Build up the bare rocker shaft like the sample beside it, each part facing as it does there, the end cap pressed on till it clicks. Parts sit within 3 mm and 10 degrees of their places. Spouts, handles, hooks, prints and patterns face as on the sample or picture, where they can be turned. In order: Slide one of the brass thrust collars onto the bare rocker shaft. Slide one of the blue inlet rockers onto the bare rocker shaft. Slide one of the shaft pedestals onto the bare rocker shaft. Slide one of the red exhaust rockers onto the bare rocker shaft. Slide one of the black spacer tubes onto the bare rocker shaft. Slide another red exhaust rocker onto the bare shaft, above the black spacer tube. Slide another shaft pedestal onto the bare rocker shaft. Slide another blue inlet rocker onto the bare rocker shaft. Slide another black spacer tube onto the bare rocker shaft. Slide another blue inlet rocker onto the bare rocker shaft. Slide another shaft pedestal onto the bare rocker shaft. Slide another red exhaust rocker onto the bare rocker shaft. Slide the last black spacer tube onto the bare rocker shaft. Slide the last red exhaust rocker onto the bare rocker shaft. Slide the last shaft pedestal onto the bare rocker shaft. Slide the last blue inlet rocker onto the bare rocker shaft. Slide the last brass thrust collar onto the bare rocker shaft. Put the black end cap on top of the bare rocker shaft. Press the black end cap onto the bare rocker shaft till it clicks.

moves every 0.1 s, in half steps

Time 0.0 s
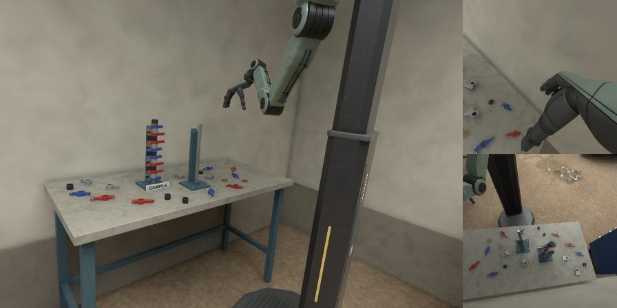C512 R505514643500600500418500557115t519487648i527625649m505626650r484626645e548505560

hold
Rm500498500
Ri497500500m500477498r500488501
Ri495500500m501448482r500451492
Ri493500499m502436455r502430465
Rm502454450r503441438
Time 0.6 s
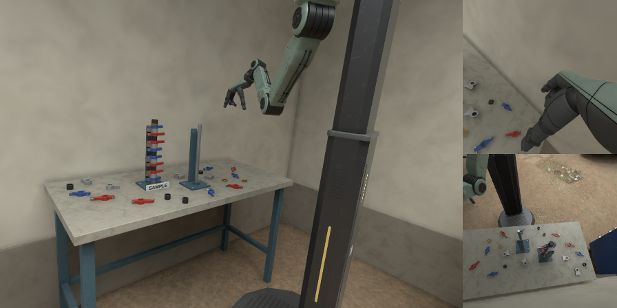C512 R505514643500600500418500557086t519487648i521622649m506562618r484562623e548505560

Rm502481465r504473445
hold
Rm500498492r500500491
Ri500501500m500499494
R500510494498506502500t500503501i500497500
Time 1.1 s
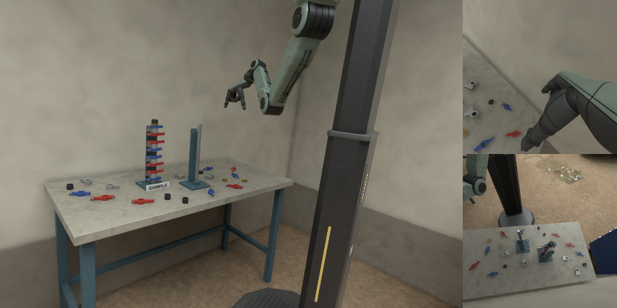C512 R505515643500600500418500558080t520487648i520621650m508552590r487548580e548505560

R501526486496514502500t500507501i500494500
R502542476492520505500t500510501i500491500
R502552468491526509500t500511500i500490500
R502560466491532511500t500510500i500490500
R501562464491532509500t500510500i500490498
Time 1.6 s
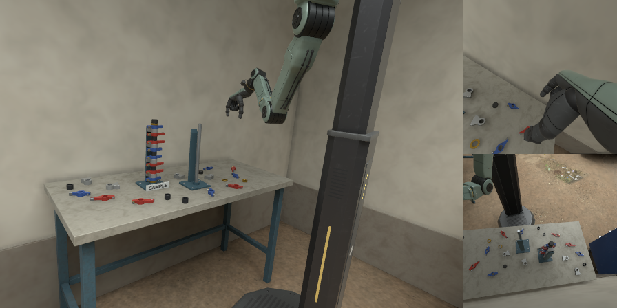C512 R506528635492599493435500576057t520502649i520606650m508552590r487548580e550515549

R501564462491532511500t500510500i500490492
R501564462493532511500t500510495i501490486
R501564462493532511500t501511488i502491483
R503564462493532513500t501510484i501496492
R503564462495532512500t501505490i501496495
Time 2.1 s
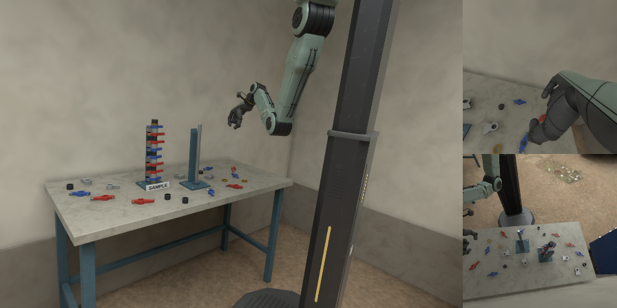C512 R505546624478597490461500592033t521520635i522591633m508552590r487548580e554525530

R503564464497534512500t501505491
R501564462497534512500t500503498i500498499
R501564460497532514500t500510498i501492499m500500497r500500497
R503564462497532514500t500501498i500499499m500501500r499500500
R503564460499532514500t501503496i501497498r499500500
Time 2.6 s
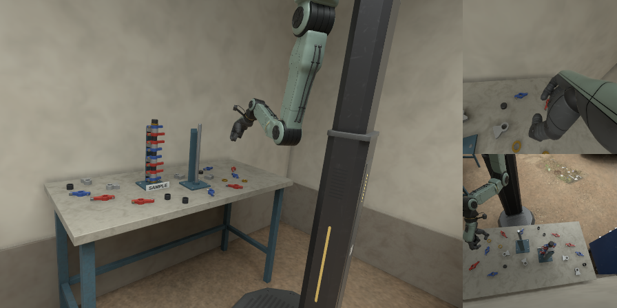C512 R505564614463593497493500600023t522526630i522585630m508553588r486548579e558532508

R501566460501532514500t501497498i500504500m500500502r500500502
R501564460501532514500
R501564460501532514500
R501562462501532512500
R502554466501528510500
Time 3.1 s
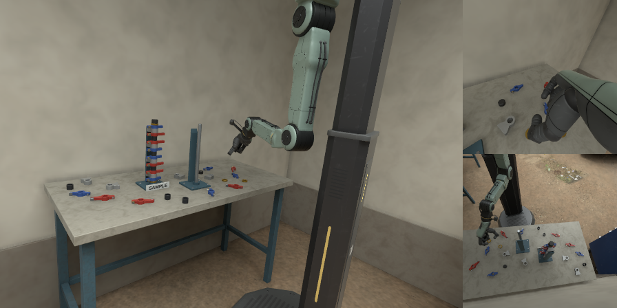C512 R505581604453588511523500597027t522524629i523588630m508552590r487548580e564533490

R502544472503522510500
R500534478503516508500
R499522486502512504500
R500512494500506502500
R500504498
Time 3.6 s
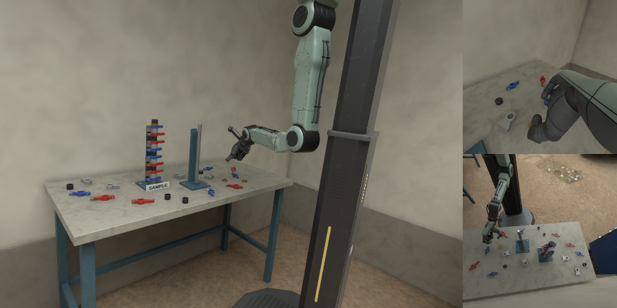C512 R505587600450585518534500594027t522524629i523588630m508552590r487548580e567533484

hold
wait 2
R500504500
R500518500e500518500
R500534500e500536498
R500544500e500544498
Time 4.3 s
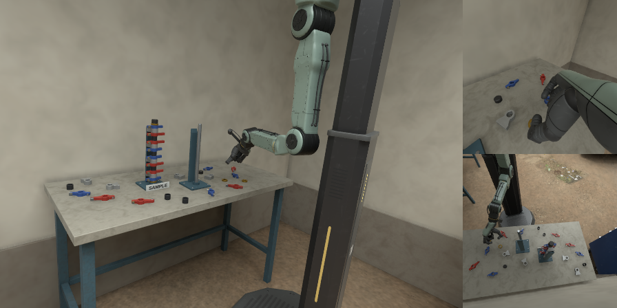C512 R505592600450585518534500594027t522524629i523588630m508552590r487548580e567537484

R500550500e500542500
R500550500e500540500
R500540500e500540500
R500538500e500540500
R500540500e500540500
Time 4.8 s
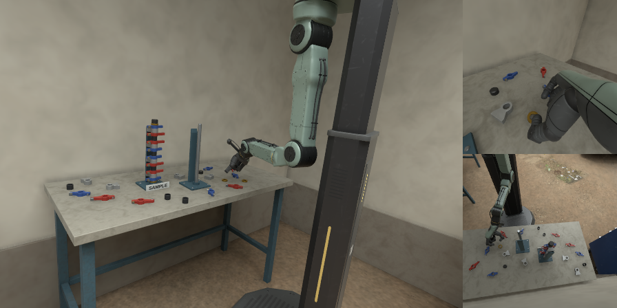C512 R505604600450585518534500594027t522524629i523588630m508552590r487548580e567548484

R500536500e502540498
R500524500e502538498
hold
R500502500
R500500500
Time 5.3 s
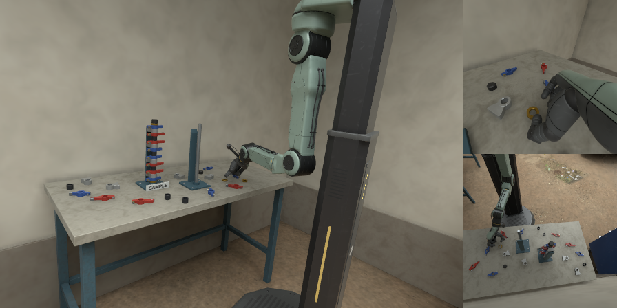C512 R505610600450585518534500594027t522524629i523588630m508552590r487548580e567555484

hold
hold
R486512505
R475524510
R475532510
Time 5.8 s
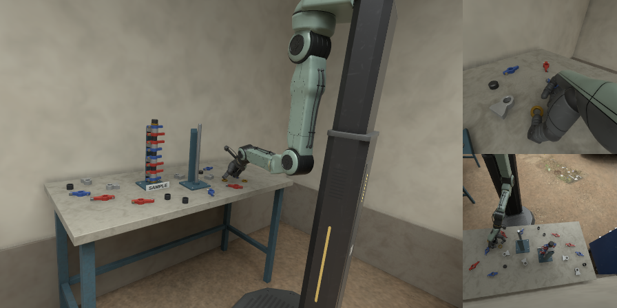C512 R502612601450585518534500594027t522524629i523588630m508552590r487548580e566556487

R482536505
R490528503
R498518500
hold
R502504500
